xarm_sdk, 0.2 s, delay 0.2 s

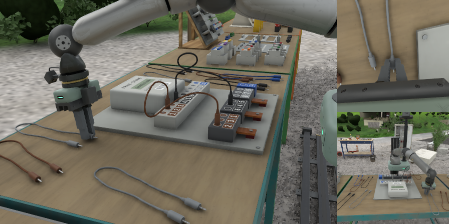R 674 241 819, -17 3 -99, -14 -99 0, 11. Base. Camera 205 916 1170, 33 -88 -35, -94 -35 -1
arm.set_servo_cartesian([674.1, 241.1, 818.5, -179.9, 9.9, -8.1])
arm.set_gripper_position(88)
base.move(0.0, 0.0, 0.0)

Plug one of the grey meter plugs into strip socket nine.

arm.set_servo_cartesian([609.3, 251.6, 827.0, -179.9, 9.9, -8.1])
arm.set_gripper_position(4)
